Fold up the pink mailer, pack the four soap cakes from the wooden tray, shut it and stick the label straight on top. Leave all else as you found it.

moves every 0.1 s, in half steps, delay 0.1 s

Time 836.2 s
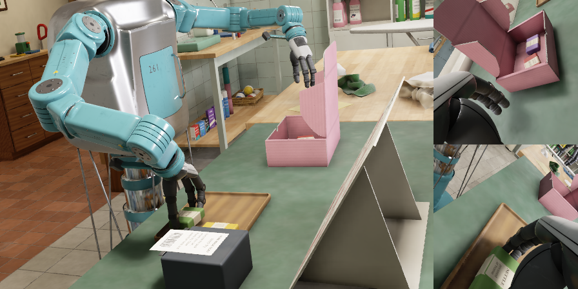C517 R473615517500600500542500591066t516506625i521587626m504587625e413554536 L561590688500600500473500596073t515497625i521409625m504409625e515544769

R528420541500508500500
R542420564500512500500
R556426583501516498500
R561432590503518499500e503486497
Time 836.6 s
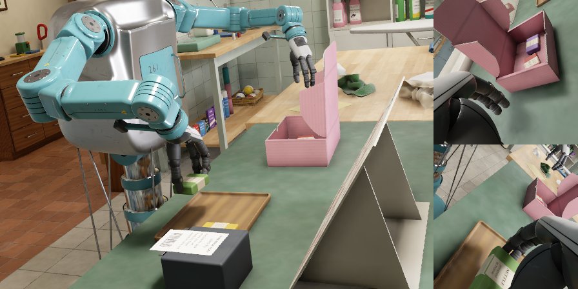C517 R479598525499600499546501589066t516506625i521586626m504587625e409549535 L561590688500600500473500596073t515497625i521409625m504409625e515544769

R564442595503518499500
R566450598503520499500
R570460600501522498500
R572470601500522500500
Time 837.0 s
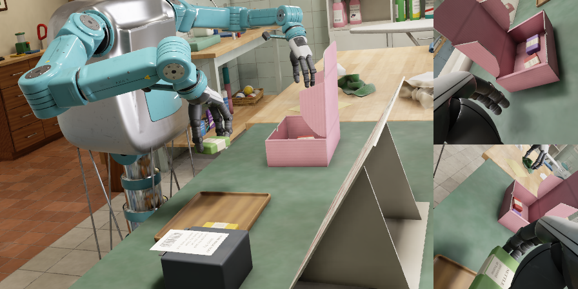C517 R492586545500600500558500581066t516506625i521586626m504587625e412548534 L561590688500600500473500596073t515497625i521409625m504409625e515544769

R572482605502522501500
R572494605503524499500
R572506605501526498500
R570516604501526498500
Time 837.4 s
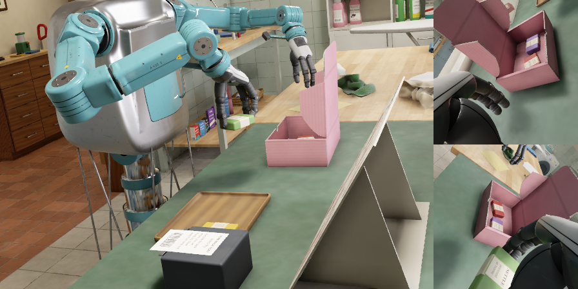C517 R507581567499600500571501571066t516506625i521586626m504587625e425553536 L561590688500600500473500596073t515497625i521409625m504409625e515544769

R571524603501526498500
R572532601501526498500
R572536601500528500500
R570538600500528500500
